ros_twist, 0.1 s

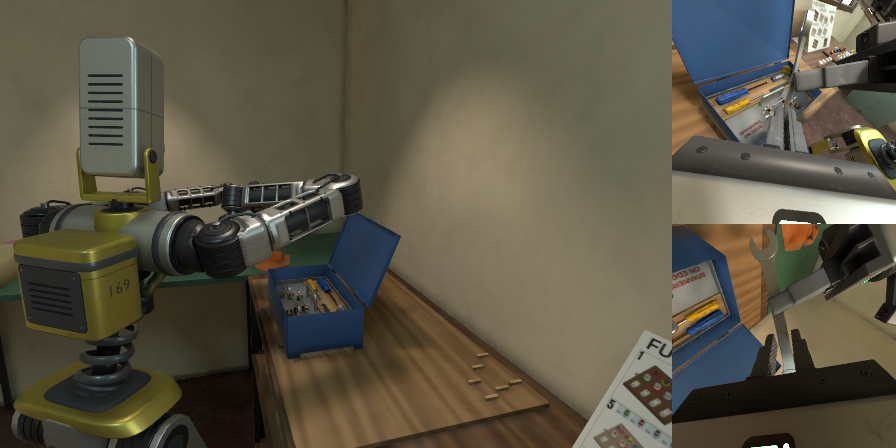R 473 -117 302, 90 -5 -43, 34 68 65, 22. L 490 -86 266, -36 -82 -44, -93 32 17, 4. Base. Camera -571 -626 549, 94 27 -22, 28 -96 2

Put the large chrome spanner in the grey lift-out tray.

right_twist: {linear: {x: -0.050, y: -0.005, z: 0.018}, angular: {x: -0.10, y: 0.15, z: 0.04}}
right_gripper: {position: 0.030}
left_twist: {linear: {x: 0.000, y: 0.000, z: 0.000}, angular: {x: 0.00, y: 0.00, z: 0.00}}
left_gripper: {position: 0.000}
cmd_vel: {linear: {x: 0.000, y: 0.000}, angular: {z: 0.00}}
